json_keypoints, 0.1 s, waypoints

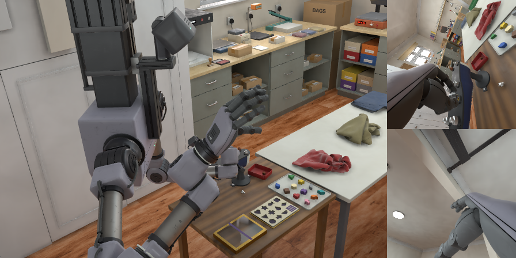R 429 -272 830, 91 40 9, 0 -23 97, 96, tips 15 -12 123, 26 105 124, 5 106 125, -16 106 122, -40 102 103. L 319 466 211, -35 39 -85, -40 -88 -24, 4, tips 14 -35 124, 22 -62 125, 5 -45 63, -12 -43 56, -28 -41 51. Base. Camera 398 -1126 1232, -13 88 -46, 99 11 -7
{"right": {"points": [319.5, -319.0, 818.9, 429.2, -258.2, 773.7, 429.2, -284.8, 886.6], "thumb": [15.0, -12.1, 123.1], "index": [25.9, 105.5, 124.4], "middle": [5.0, 106.4, 125.3], "ring": [-16.1, 106.2, 121.7], "little": [-39.7, 102.0, 103.2]}, "left": {"points": [361.6, 419.0, 313.1, 314.3, 455.8, 208.5, 323.9, 476.8, 214.2], "thumb": [14.1, -34.8, 124.2], "index": [21.8, -61.6, 125.3], "middle": [5.0, -45.4, 62.9], "ring": [-11.8, -42.8, 56.0], "little": [-27.9, -40.7, 50.8]}, "base": [0.0, 0.0, 0.000]}

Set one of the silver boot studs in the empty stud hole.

{"right": {"points": [319.0, -319.4, 818.4, 428.7, -258.6, 773.2, 428.7, -285.4, 886.1], "index": [25.9, 105.4, 124.4], "ring": [-16.1, 106.2, 121.8]}, "left": {"points": [368.7, 442.6, 309.4, 300.3, 481.8, 218.4, 309.1, 499.5, 221.6], "thumb": [16.1, -39.3, 122.7], "index": [21.3, -56.2, 123.8], "middle": [5.0, -44.5, 63.4], "ring": [-11.6, -42.8, 55.9], "little": [-27.5, -40.3, 51.2]}}
